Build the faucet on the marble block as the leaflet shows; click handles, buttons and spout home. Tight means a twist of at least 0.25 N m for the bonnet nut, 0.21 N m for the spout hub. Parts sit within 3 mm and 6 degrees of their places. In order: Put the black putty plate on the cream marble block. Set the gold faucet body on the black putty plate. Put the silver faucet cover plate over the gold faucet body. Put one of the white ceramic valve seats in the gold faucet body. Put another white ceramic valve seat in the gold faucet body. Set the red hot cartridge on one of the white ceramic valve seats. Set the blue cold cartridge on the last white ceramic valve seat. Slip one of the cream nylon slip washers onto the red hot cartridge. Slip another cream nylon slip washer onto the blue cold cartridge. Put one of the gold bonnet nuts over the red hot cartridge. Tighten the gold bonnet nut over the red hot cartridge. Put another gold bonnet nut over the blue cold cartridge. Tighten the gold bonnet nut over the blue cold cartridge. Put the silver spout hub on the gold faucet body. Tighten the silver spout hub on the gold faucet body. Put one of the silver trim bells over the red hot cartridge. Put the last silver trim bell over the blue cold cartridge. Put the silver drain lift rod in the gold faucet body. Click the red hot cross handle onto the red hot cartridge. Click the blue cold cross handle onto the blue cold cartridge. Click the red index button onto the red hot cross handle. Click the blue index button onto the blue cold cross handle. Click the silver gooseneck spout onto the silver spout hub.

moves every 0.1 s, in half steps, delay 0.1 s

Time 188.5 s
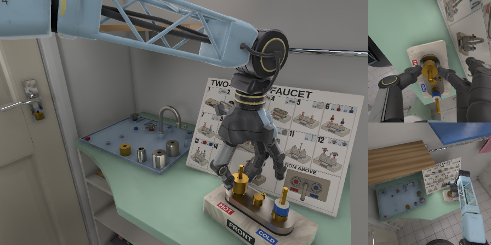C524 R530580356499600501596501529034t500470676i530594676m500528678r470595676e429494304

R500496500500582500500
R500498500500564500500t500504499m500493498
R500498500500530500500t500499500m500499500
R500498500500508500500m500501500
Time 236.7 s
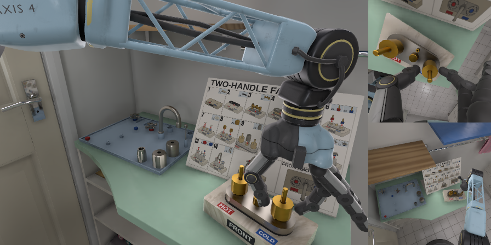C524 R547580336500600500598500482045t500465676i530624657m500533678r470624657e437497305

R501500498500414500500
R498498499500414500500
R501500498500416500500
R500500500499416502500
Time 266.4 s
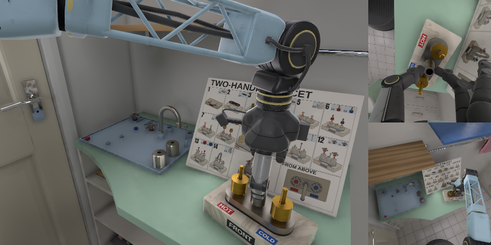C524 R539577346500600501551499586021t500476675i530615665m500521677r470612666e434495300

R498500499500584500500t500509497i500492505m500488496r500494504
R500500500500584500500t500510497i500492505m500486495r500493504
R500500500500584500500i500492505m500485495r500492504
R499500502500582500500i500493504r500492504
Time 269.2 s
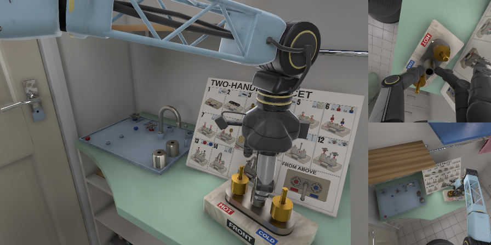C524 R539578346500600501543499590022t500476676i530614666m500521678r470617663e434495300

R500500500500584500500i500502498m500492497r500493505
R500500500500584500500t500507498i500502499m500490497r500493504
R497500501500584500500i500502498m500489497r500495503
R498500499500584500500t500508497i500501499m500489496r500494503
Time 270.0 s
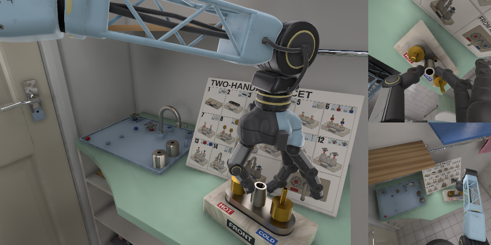C524 R539578346501600500600499493021t500477676i530611668m500521678r470603672e432495305

Rr500505497
R500500500t500499500i500501499m500501500
Rt500498500
Rt500496500m500503500
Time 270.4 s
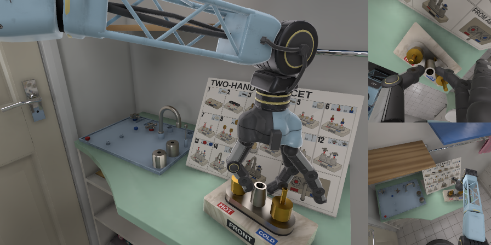C524 R539578346501600500599499486025t500475676i530613667m500523678r470608669e432495305

Rt500496500m500504500
hold
R500500500500494500500t500498500i500505496r500507496
R500500500500464500500i500508494r500512492
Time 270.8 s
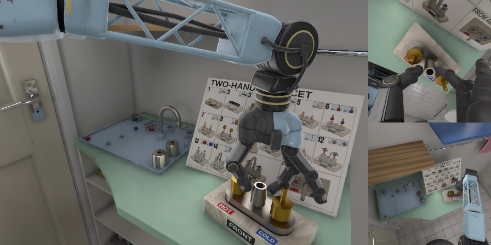C524 R539578346501600500599499487032t500472676i530613666m500527678r470608669e432495305

R500500500500432500500t500499500i500509493r500512491
R500500500500418500500i500507494r500509493
R500500500500416500500r500506495
R500500500500416500500i500502498
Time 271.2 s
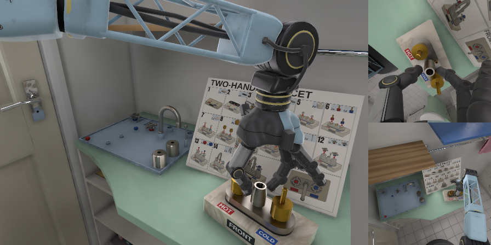C524 R539578346501600500596499529033t500471676i530622659m500527678r470621660e432495303

R501500498500416500500i500504497r500501499
R501500498500416500500r500501499
R500500500500416500500i500502498
R500500500500418500500t500504500m500497500
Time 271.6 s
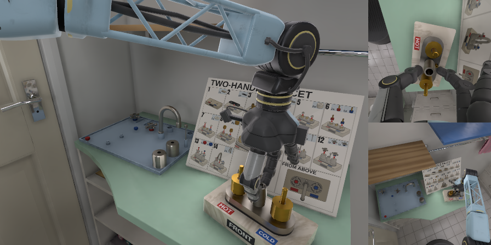C524 R539578346500600501553499585033t500471676i530624657m500527678r470623659e434495299

R500500500500418500500t500505500m500495500
R500500500500436500500
R500500500500470500500t500501500m500499500
Rt500504499i500498502m500494498r500500499
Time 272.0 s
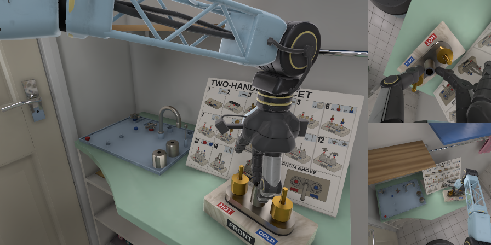C524 R539578346500600501503499600026t500474676i530625657m500523678r470623659e435495298

Ri500494505m500493498r500498502
R500500500500520500500t500505499i500493506r500497502
R500500500500554500500r500498501
R500500500500578500500t500505499i500495504r500499501
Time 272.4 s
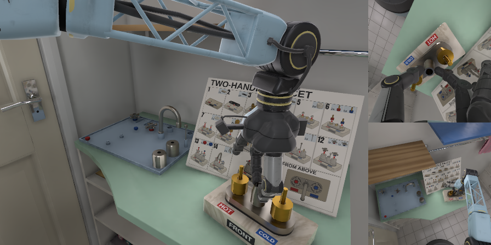C524 R539578346500600501514499599023t500475676i530619662m500521677r470618663e435495298

R500500500500584500500i500496503m500494498
R500500500500584500500t500506498i500496503m500493498r500502498
R500500500500584500500t500507498i500496503m500491498r500499500
R498500499500584500500i500495503m500490497r500498502e492502518
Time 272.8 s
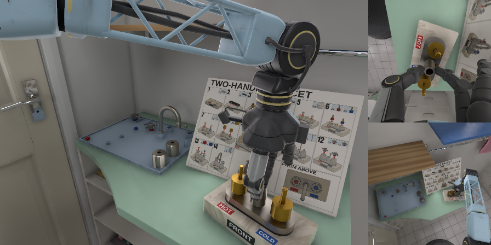C524 R539578346501600501570499572022t500476676i530614665m500521677r470616664e433495301

R498500499500582500500t500508497i500495503m500489496r500493505
R499500502500582500500t500509497i500494504m500487496r500492505
R500500500500584500500t500509497i500492505m500486495
R500500500500578500500t500507498i500494503m500489497r500497502
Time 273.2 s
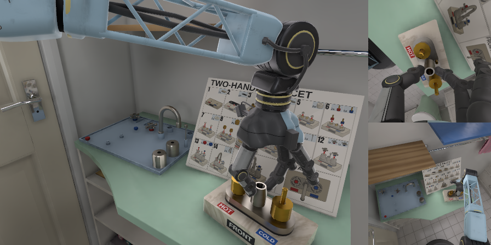C524 R539578346501600500599499516021t500477676i530608670m500521677r470608669e432495304

R500500500500548500500t500502499i500501499m500496499r500503499
R500500500500516500500t500499500i500506496m500501500r500504498
hold
R498500499500494500500t500499500m500501500r500501499
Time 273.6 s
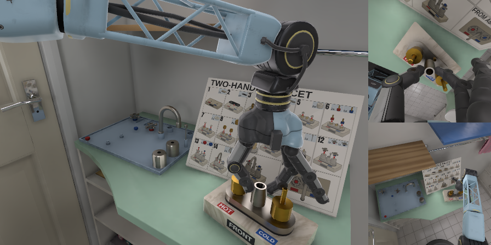C524 R539578346501600500599499486023t500476676i530607670m500522678r470611668e431495305

R500500500500464500500t500499500m500501500r500504497
R500502500500432500500t500497500m500503500
R500502500500418500500t500496500m500504500
R500500500500416500500r500505497
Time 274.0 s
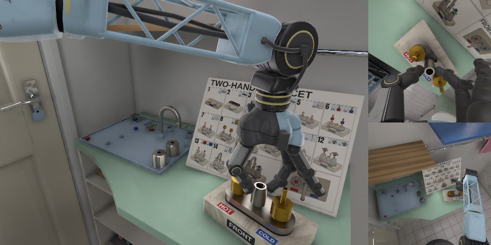C524 R539578346501600500599499513026t500474676i530609668m500524678r470610669e432495304

R500500500499416502500i500504497r500505496
R500500500499416502500i500510493r500505496
R500500500500416500500t500499500i500511492r500509493
R500500500500416500500t500500501i500512491r500510492
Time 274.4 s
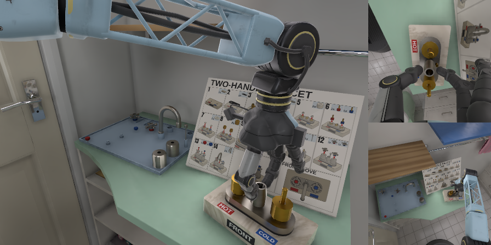C524 R539578346500600501566500575033t500471676i530616664m500527678r470616665e434495300

R500500500500416500500t500504500i500507494m500497500
R500500500500416500500t500505500m500495500
R501498498500436500500t500505500
R500500500500470500500t500501500m500499500
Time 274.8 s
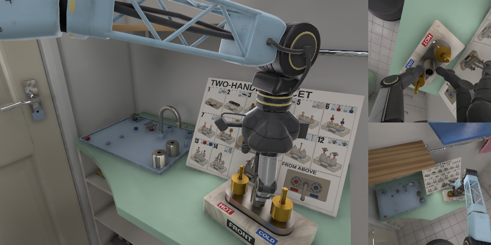C524 R539578346500600501509499600027t500474676i530624657m500524678r470623658e435495298

Rt500504498i500498502m500495498r500499500
R500500500500502500500i500496504m500494498r500497502
R500500500500522500500t500506498i500494505m500493498r500496503
R500500500500554500500i500492506r500499501
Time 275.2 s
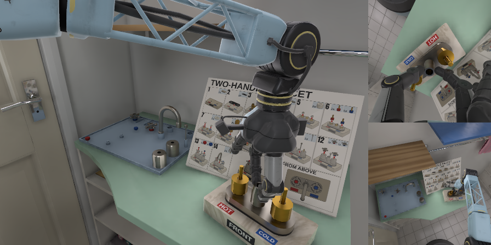C524 R539578346500600501504499600023t500476675i530622659m500522677r470618663e435495298

R500500500500576500500i500493505
R500500500500584500500t500505499i500493505m500494498r500502498
R500500500500584500500t500506499i500494504m500492498r500499500
R500500500500584500500t500507498i500494504m500491497r500498502
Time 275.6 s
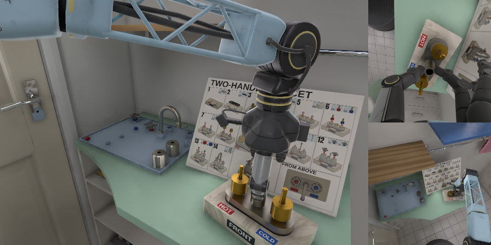C524 R539578346500600501550499586022t500476675i530614665m500522677r470617664e434495300

R500500500500584500500t500507498i500493504m500490497r500499500
R500500500500584500500t500508497i500493504m500489496r500500499
R500500500500584500500t500509497i500493504m500487496r500497502
R499500502500584500500t500510497i500494503m500486496r500492505
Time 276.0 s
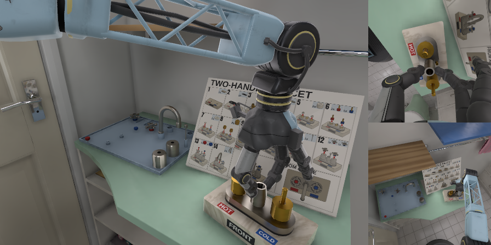C524 R539578346500600501592499539021t500477675i530606670m500521677r470612667e433495302

R500500500500578500500t500508498i500497502m500489497r500494504
R500500500500548500500t500502499i500501499m500496499r500500499
R500500500500516500500t500499500i500504498m500501500r500505496
hold
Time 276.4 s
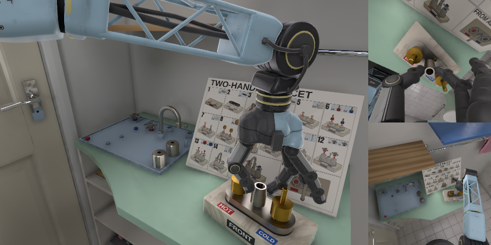C524 R539578346501600500599499486022t500476676i530602672m500522678r470607670e432495305

R500500500500494500500t500499500i500502499m500501500
R500502500500464500500t500499500m500501500
R500502500500432500500t500497500m500503500
R500500500500418500500t500496499m500503499
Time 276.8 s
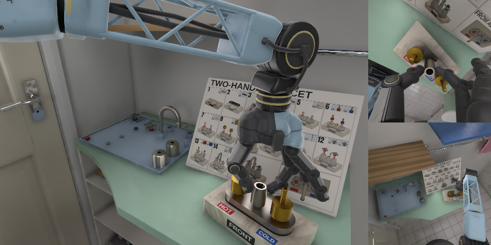C524 R539578346501600500600499505026t500475676i530605671m500524678r470611667e432495303

R500500500500416500500m500503499
R500500500500416500500t500498500i500506497m500501500r500504498
R500500500500416500500i500512493m500501501r500507495e502498494
R500500500500416500500t500499501i500515490r500509493
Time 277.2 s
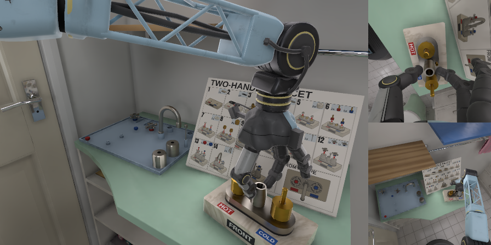C524 R539578346500600501577499564032t500471675i530608669m500526677r470614665e433495301

R500500500500416500500i500514489m500501501r500510492
R501500498500416500500t500503500m500497500
R500500500500416500500t500505500m500495500
R500500500500436500500t500505500m500495500
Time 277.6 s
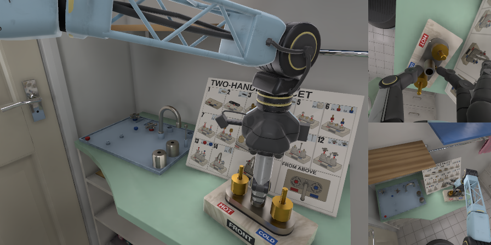C524 R539578346500600501523499597031t500472676i530624658m500526678r470625657e435495299

R500500500500470500500t500501500m500498500r500499501
Rt500504499i500497503m500494498r500497503
Ri500494505r500495505
Rt500505499i500494505m500493498r500495504
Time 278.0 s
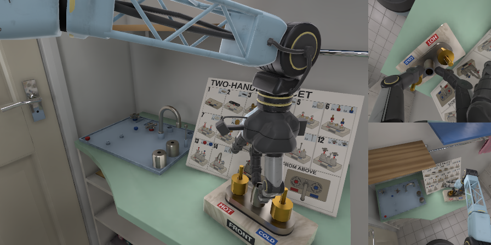C524 R539578346500600501502499600024t500474676i530624658m500522678r470624658e435494298

Ri500495504r500496504
Ri500495504r500496503
Rt500505498i500494504r500495504
R500500500
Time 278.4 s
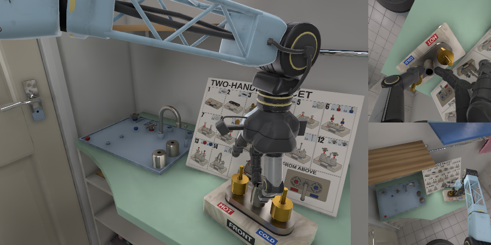C524 R539578346500600501503499600023t500475676i530615665m500521677r470617663e435494298

R500500500500520500500i500497502r500496503
R500500500500554500500
R500500500500576500500
R500500500500582500500
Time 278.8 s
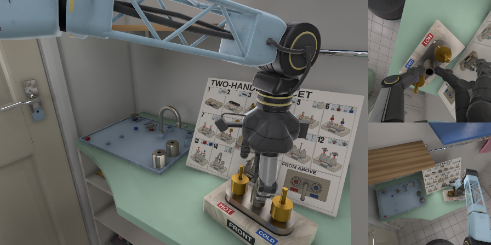C524 R539578346500600501536499593022t500476675i530612667m500521677r470613666e434495300

R500500500500584500500
R498500499500584500500t500505499i500497502m500492498r500498501
R498500499500584500500t500506498i500495503m500491497r500497502
R500500500500584500500t500507498i500494504m500490497r500495503
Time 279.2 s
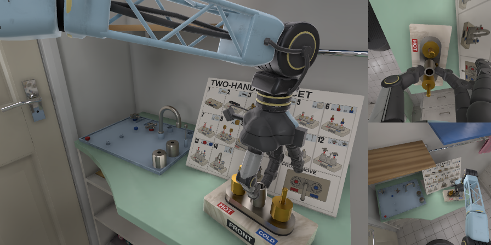C524 R539578346501600501585499553022t500476675i530610668m500521678r470611667e433495302

R500500500500584500500t500507498i500494504m500488496r500494504
R500500500500584500500t500508498i500494503m500487496r500494504
R500500500500578500500t500506498i500497502m500490497r500496502
R500500500500548500500t500502499i500501499m500497499r500501499
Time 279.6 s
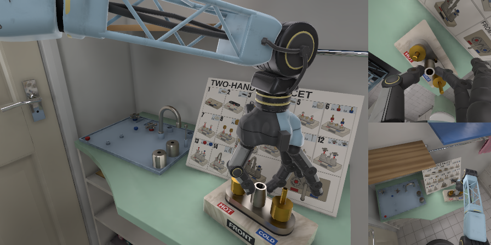C524 R539578346501600500600499493021t500477675i530603672m500521678r470605671e432495305

R498500499500516500500t500499500i500504498m500501500r500504497
Rt500499500
R500500500500494500500t500499500m500501500
R500502500500464500500t500498500
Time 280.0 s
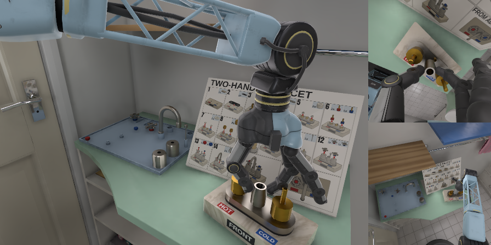C524 R539578346501600500599499488024t500476675i530607670m500523678r470609669e431495305

R500502500500432500500t500496500m500503500
R500500500500418500500t500496500m500503500
R500500500499414502500
R500500500499416502500i500506496r500505497
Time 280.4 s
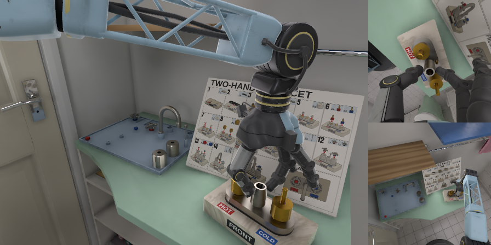C524 R539578346500600501590499544031t500472675i530607670m500526678r470609669e433495302

R500500500500416500500i500511492m500501500r500510493
R501498498500416500500t500499500i500513490r500511492
R500500500500416500500i500513490r500511491
R500502500500416500500t500503500m500496500
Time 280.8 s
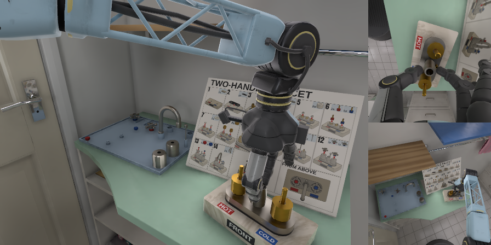C524 R539578346500600501546499589033t500471676i530621660m500527678r470620660e434495300

R500500500500416500500t500504500m500495500
R500498500500436500500
R500500500500472500500t500504500m500497500
Rt500502500i500499501m500496499r500499501
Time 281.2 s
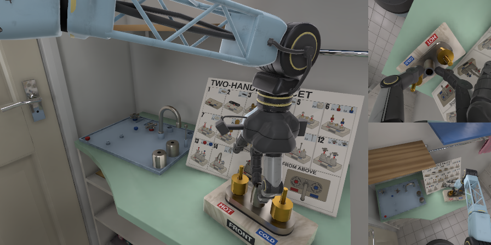C524 R539578346500600501502499600025t500474676i530625657m500523678r470624657e435494298

Rt500503499i500496503m500493498r500496504
R500500500500520500500t500505499i500495505m500492498r500494505
R500500500500554500500i500495504r500492506
R500500500500576500500i500493505m500493498r500493505
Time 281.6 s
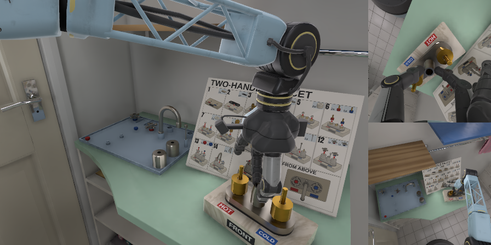C524 R539578346500600501514499599023t500475676i530621660m500521678r470620661e435494298

R500500500500584500500r500494504
R500500500500584500500i500494504r500496503
R500502500500584500500i500496503m500493498
R498500499500584500500t500506498i500496503m500491497r500497503e490502518
